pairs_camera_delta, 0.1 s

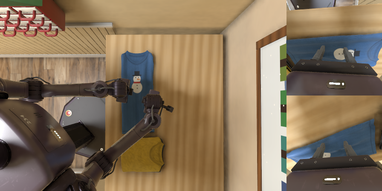R 37 34 1224, -2 3 100, -27 96 -3, 62. L -86 -20 1236, 9 3 100, 15 -99 2, 62. Base. Camera 2092, -2 -3 -100

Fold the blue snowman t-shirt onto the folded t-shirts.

R: position x=-2 y=-15 z=+8 rotation rx=+0.3 ry=-0.7 rz=-5.5 | L: position x=-2 y=+4 z=+9 rotation rx=-0.1 ry=-0.2 rz=-3.0 | base forward=+0 left=+0 turn_left=+0.0
